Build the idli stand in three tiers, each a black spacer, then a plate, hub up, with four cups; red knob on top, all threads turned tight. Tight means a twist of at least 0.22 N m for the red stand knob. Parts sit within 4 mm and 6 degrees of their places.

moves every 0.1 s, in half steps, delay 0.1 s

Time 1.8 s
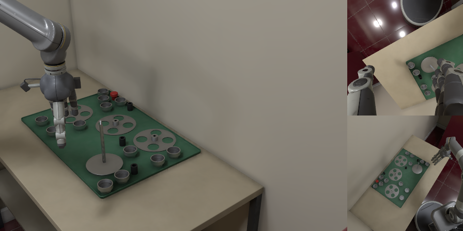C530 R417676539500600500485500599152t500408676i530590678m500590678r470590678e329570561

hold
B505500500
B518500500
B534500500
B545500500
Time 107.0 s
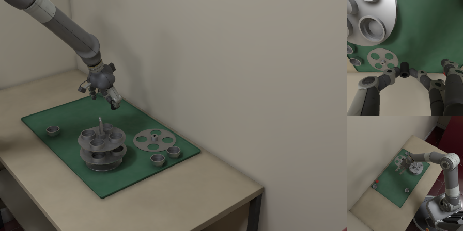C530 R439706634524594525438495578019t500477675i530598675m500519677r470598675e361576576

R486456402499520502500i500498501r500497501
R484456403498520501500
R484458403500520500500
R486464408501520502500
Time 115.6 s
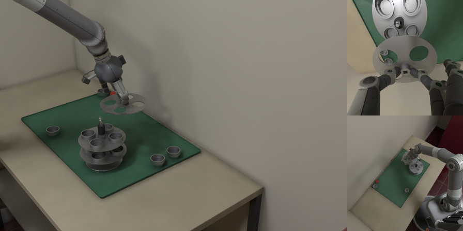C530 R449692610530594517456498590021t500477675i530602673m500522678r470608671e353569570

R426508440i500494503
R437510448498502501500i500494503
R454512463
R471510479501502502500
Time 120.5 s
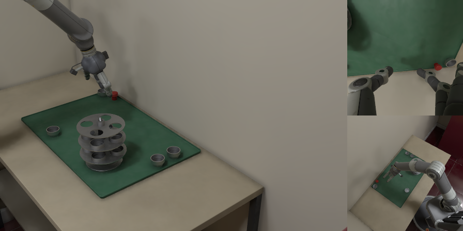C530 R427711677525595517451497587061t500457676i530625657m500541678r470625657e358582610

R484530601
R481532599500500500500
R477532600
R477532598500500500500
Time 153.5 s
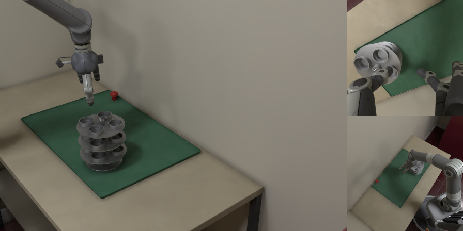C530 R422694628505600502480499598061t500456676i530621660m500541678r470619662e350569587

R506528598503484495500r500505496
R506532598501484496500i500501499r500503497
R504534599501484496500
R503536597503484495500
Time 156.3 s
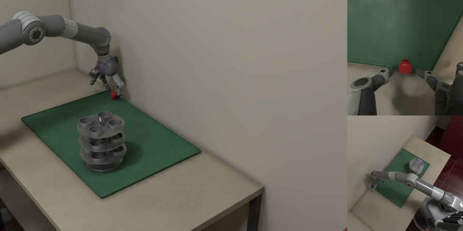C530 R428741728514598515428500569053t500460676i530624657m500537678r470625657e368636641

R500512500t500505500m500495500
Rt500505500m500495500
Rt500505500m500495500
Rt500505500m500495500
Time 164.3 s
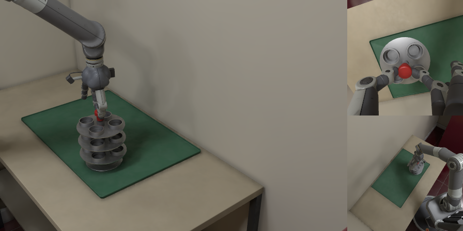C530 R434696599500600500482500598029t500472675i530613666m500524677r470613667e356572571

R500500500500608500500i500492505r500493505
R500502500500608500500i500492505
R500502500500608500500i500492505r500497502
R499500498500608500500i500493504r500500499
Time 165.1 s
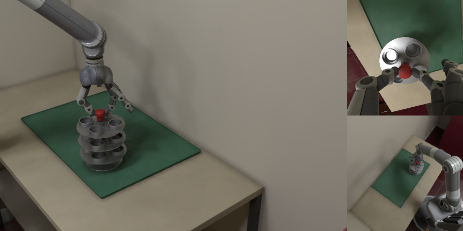C530 R434696599501600500600499509028t500473675i530599675m500525677r470607671e354571583

R498502499501608502500r500501499
R498502499498608501500
R498502499498608501500
R498502499500608500500
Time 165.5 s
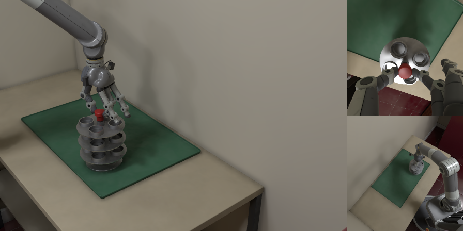C530 R434696599500600500574500433028t500473675i530598675m500525677r470602674e353571589

R498502499500608500500
R496502501500608500500
R496502501500608500500
R496502501500608500500
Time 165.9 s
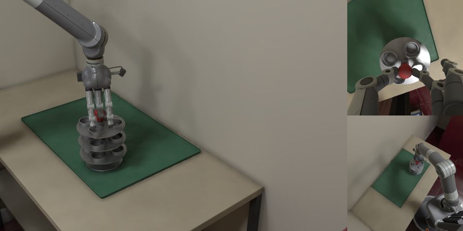C530 R434696598501600500501500400028t500473675i530598675m500525677r470603674e352572595

R496502501501608502500
R498502501501608502500
R498502501500606500500
R496502501500590500500
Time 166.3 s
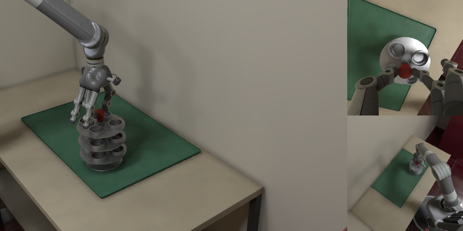C530 R434696598500600500427500431028t500473675i530598675m500525677r470603674e351574603

R498500501500568500500
R499500502500542500500
R499500502500522500500
R498502501500510500500
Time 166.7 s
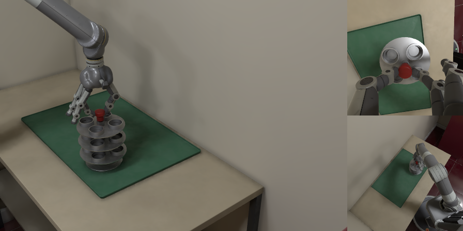C530 R434696598500600500407500462028t500473675i530598675m500525677r470603674e350576606

hold
hold
R499500502500518500500
R499500502500540500500
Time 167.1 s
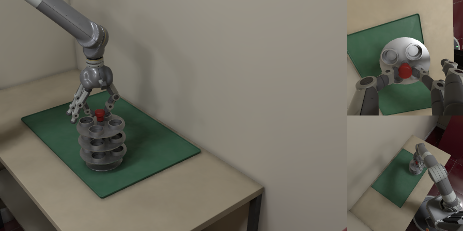C530 R434696598500600500405500469028t500473675i530598675m500525677r470603674e350576607

R499500502500548500500
R499502502500548500500
R498502501500546500500
R498500501500544500500
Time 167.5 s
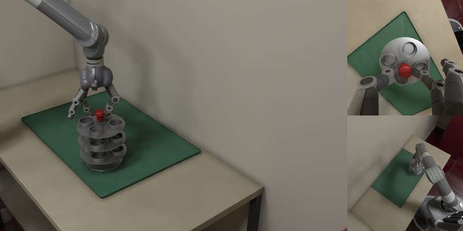C530 R434696598500600500400500505028t500473675i530598675m500524677r470603674e350578611

R499500502500532500500
R499500502500518500500
R500500500500508500500
hold
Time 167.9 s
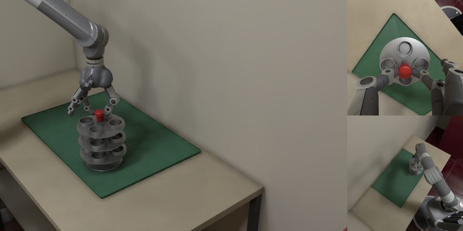C530 R434696598500600500402500522028t500473675i530598675m500524677r470603674e349579613

hold
R498500501500506500500t500515495m500477491r500503498e497504511
R499500502500510500500t500499500m500499500r500501500e497508518
R499500502500508500500t500499500m500501500e497510518
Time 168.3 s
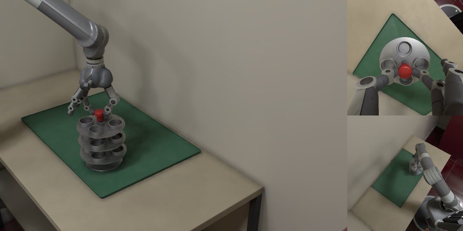C530 R434696598500600500403500526030t500472675i530598675m500525678r470602674e349580615

R500502500t500498500m500502500e498508513
R500502500500480500500t500497500m500503500r500501500e500498500
R500500500500454500500t500497500i500502499m500504500
R499500498500426500500t500497500i500503498m500504500r500502499
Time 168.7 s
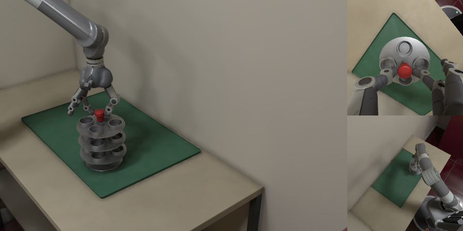C530 R434697599500600500401500511037t500468675i530598675m500528678r470604673e349579615

R499500498500406500500i500505497r500503498
R502498499500398500500t500499500i500514491m500502500r500512492
R502498499502396499500i500516490r500510493
R500500500502396499500i500516489r500515489
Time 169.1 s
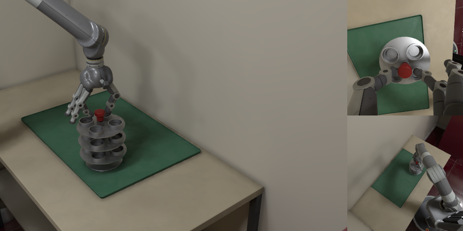C530 R434697599500600500420500439042t500466675i530611668m500531678r470610669e350575607

R500500500500396500500t500499500i500512491m500501500
R500498500500398500500i500508493r500507494
R500498500500398500500r500505496
R499500498500396500500i500503497r500505496
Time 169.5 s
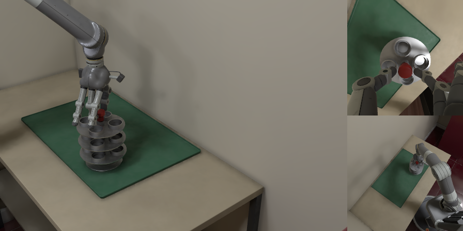C530 R434696599500600500488500401043t500466675i530623659m500532678r470617663e351573599

R500500500500396500500r500508493
R500500500501398502500r500505495
R498500501501398502500
R500500500502398499500r500501499
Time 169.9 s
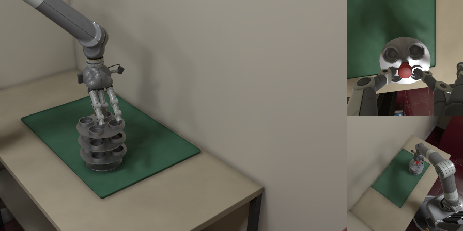C530 R434697598500600500562500422043t500466675i530624657m500532678r470624657e353572592

R500498500502396499500
R499498498500396500500
R500500500500398500500
R500500500500398500500
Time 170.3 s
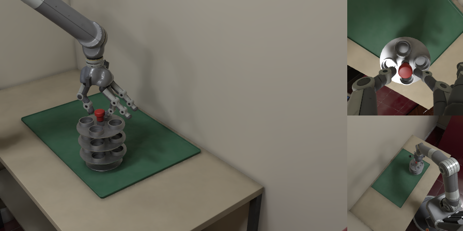C530 R434696599500600500599500490043t500466675i530624657m500532678r470625657e354571586

R500500500500398500500
R500500500500396500500
R500500500500396500500
R499500498500398500500
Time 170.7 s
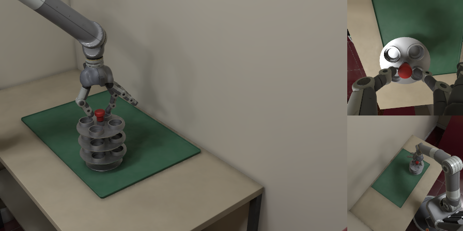C530 R434696599500600500577500564043t500466675i530624657m500532678r470625657e355571580

R499500498498398501500
R500500500498396501500
R500500500501396502500
R500500500501398502500
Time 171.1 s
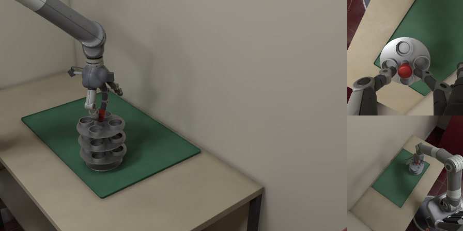C530 R434696599500600500508500600043t500466675i530624657m500532678r470625657e356571575

R500500500500400500500
R500500500500412500500
R500500500500428500500
R502500499500450500500
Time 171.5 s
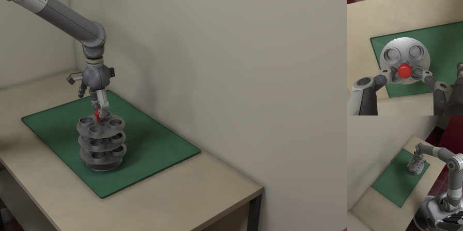C530 R434696598500600500444500583043t500466675i530624657m500532678r470625657e357572570

R500500500500468500500
R500500500500484500500
hold
hold
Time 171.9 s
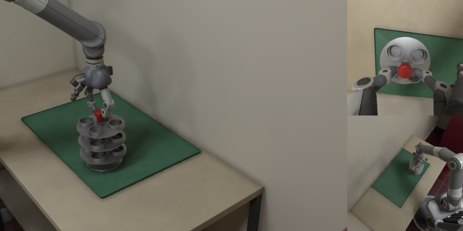C530 R434696598500600500432500573043t500466675i530624657m500532678r470625657e357572569

R500500500500494500500t500503500m500496500
R498498501500488500500t500504500
R500500500500488500500m500496500
R500500500t500504500m500496500
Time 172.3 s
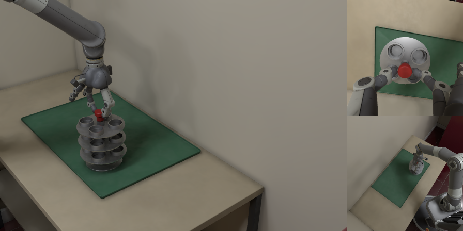C530 R434696598500600500427500569037t500469675i530624657m500529678r470625657e357572569

R500500500500514500500t500504500m500496500
R500500500500536500500m500496500
R500500500500560500500t500504499i500499501m500492498r500499501
R500500500500578500500t500515495i500495504m500475490r500494505
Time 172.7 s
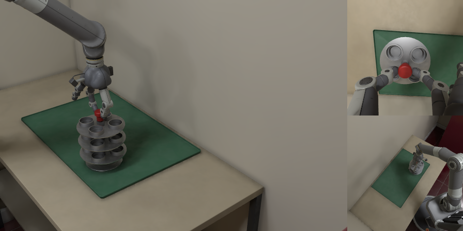C530 R434696598500600500447500585032t500471676i530624657m500527678r470625657e357572570

R500500500500592500500t500526490i500493506m500461481r500493506
R500500500500602500500t500528488i500492506m500458478r500493506
R499500498500606500500t500529488i500492506m500457478r500492506
R500500500500606500500i500492506r500492506
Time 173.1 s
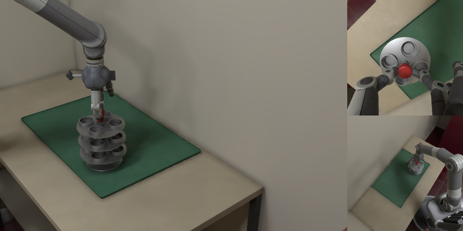C530 R434697599500600500519500598029t500473675i530616664m500525677r470617664e356572576

R500500500500604500500i500492505r500492506
R499500498499604498500i500492505r500492505
R500500500499604498500i500492505r500492505
R500500500500606500500i500492505
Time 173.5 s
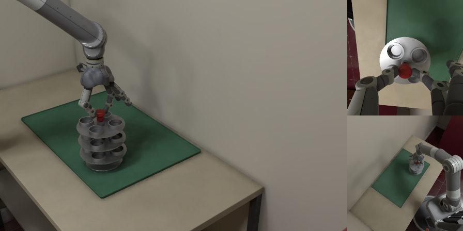C530 R434697599500600500584500554029t500473675i530606670m500525677r470606671e355571581

R499500498501606502500i500492504r500494503
R499500498500604500500i500491504
R498500499500604500500i500493503r500496502
R498500499500606500500r500495502
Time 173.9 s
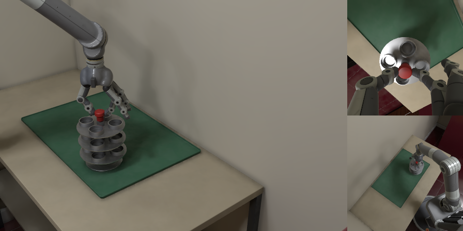C530 R434697599500600500597500477029t500473675i530596675m500525677r470600674e354571586

R498500501500606500500
R498500501500606500500
R498500501500604500500r500497501
R498500499500604500500
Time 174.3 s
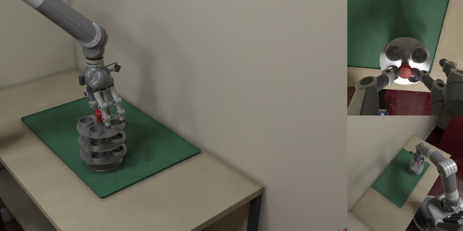C530 R434697598500600500550500414029t500473675i530595676m500525677r470596676e352572593

R498500499500606500500
R498500501501606502500
R498500501501604502500
R498500501500604500500
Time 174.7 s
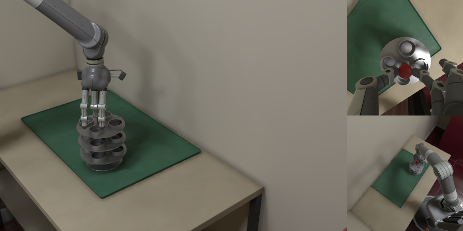C530 R434697598500600500473500404029t500473675i530595676m500525677r470594676e352573599

R498500501500606500500
R498500501500602500500
R498500501500584500500
R498500501500566500500
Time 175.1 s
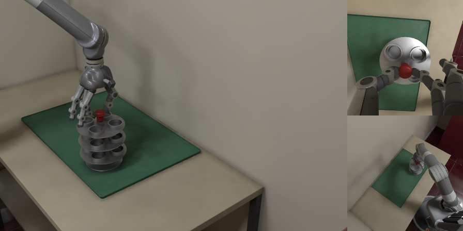C530 R434697598500600500415500448029t500473675i530595676m500525677r470594676e350575607

R498500501500542500500
R498500501500520500500
R498500501500508500500
hold
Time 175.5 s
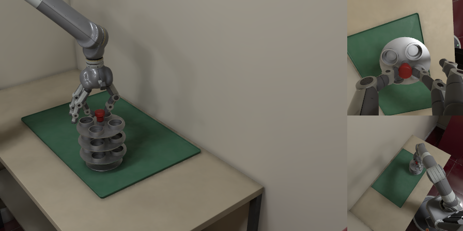C530 R434697598500600500405500468029t500473675i530595676m500525677r470594676e350576609

hold
R498500501500518500500
R498500501500538500500
R498500501500546500500
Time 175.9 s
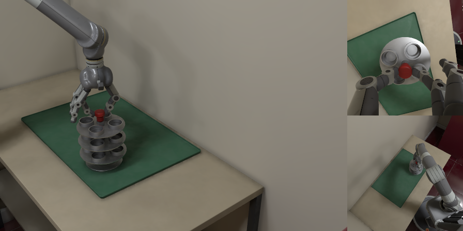C530 R434697598500600500402500481028t500473675i530595676m500525677r470594676e350577611

R500500500500548500500
R500500500500548500500
R498500501500544500500
R498500501500530500500
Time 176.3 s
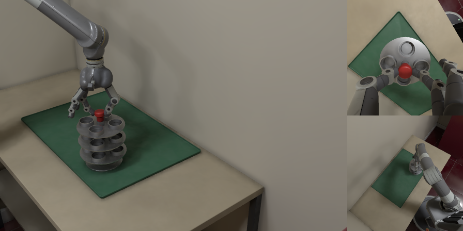C530 R434697598500600500401500517028t500473675i530595676m500525677r470594676e349580615

R500500500500518500500
hold
hold
R498500501500506500500t500521492m500466486e498508513
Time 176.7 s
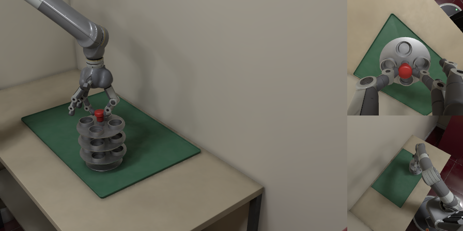C530 R434697598500600500403500525029t500473675i530595676m500525677r470594676e349580617

R498500501500510500500t500507498m500488497e495512520
R500500500500510500500t500499500m500501500e497512520
R500500500500502500500t500498500m500502500e498508513
R500502500500480500500t500498500m500503500e499498498
